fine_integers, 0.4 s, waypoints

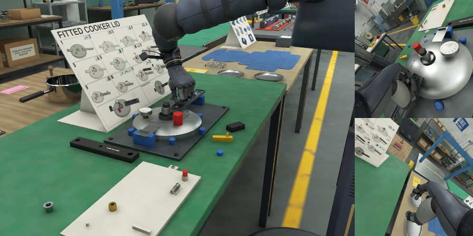R 420 -436 312, 0 0 -100, 100 0 0, 40, tips 15 19 124, 24 75 125, 6 74 125, -10 40 66, -21 39 60. L 468 143 52, 0 -1 -100, 90 -43 0, 0, tips 18 -39 105, 20 -49 105, 6 -45 64, -10 -42 57, -22 -41 51. Camera -139 1004 457, 53 -75 -39, -82 -58 -1
42018,-43561,31156,22201,22187,30,4014,1505,1920,12432,2400,7451,12550,578,7416,12519,-958,4004,6591,-2106,3881,5973,46803,14271,5157,26524,16755,-60,0,1805,-3939,10453,2048,-4943,10485,613,-4457,6356,-1023,-4192,5725,-2203,-4122,5136

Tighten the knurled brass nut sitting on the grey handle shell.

41902,-43634,31165,22183,22200,45,4068,1519,1881,12435,2397,7455,12547,576,7420,12515,-965,4003,6539,-2084,3878,5971,46520,14093,5172,26547,16735,-40,1380,1729,-2701,10680,1813,-6603,10807,615,-4364,7408,-1021,-4047,6598,-2170,-3973,5732
